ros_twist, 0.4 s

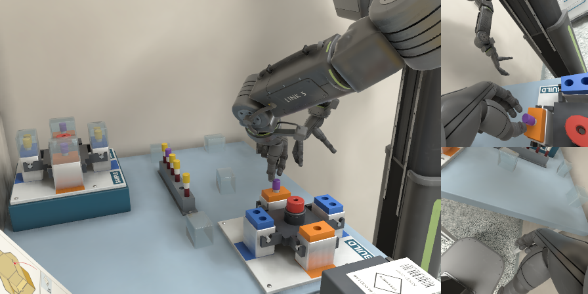R 119 -128 838, -39 22 -90, 92 1 -39, 81, tips 13 -10 103, 18 89 104, 3 90 105, -11 90 102, -24 88 86. L 281 200 939, 3 -5 -100, 41 91 -3, 15, tips 13 -25 105, 21 -52 105, 5 -53 106, -8 -36 47, -18 -35 43. Base. Camera 383 956 1287, 1 -93 -36, -100 -1 0

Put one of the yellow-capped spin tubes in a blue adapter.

right_twist: {linear: {x: 0.000, y: 0.000, z: 0.000}, angular: {x: 0.00, y: 0.00, z: 0.00}}
right_gripper: {position: 0.081}
right_thumb: {thumb_x: 0.000, thumb_y: 0.000, thumb_z: 0.000}
right_index: {index_x: 0.000, index_y: 0.000, index_z: 0.000}
right_middle: {middle_x: 0.000, middle_y: 0.000, middle_z: 0.000}
right_ring: {ring_x: 0.000, ring_y: 0.000, ring_z: 0.000}
right_little: {little_x: 0.000, little_y: 0.000, little_z: 0.000}
left_twist: {linear: {x: 0.189, y: -0.120, z: 0.018}, angular: {x: 0.04, y: 0.02, z: 0.00}}
left_gripper: {position: 0.033}
left_thumb: {thumb_x: 0.000, thumb_y: 0.016, thumb_z: -0.003}
left_index: {index_x: 0.000, index_y: -0.017, index_z: 0.000}
left_middle: {middle_x: 0.000, middle_y: -0.016, middle_z: -0.003}
left_ring: {ring_x: 0.001, ring_y: 0.003, ring_z: 0.013}
left_little: {little_x: -0.001, little_y: 0.002, little_z: 0.009}
cmd_vel: {linear: {x: 0.000, y: 0.000}, angular: {z: 0.000}}
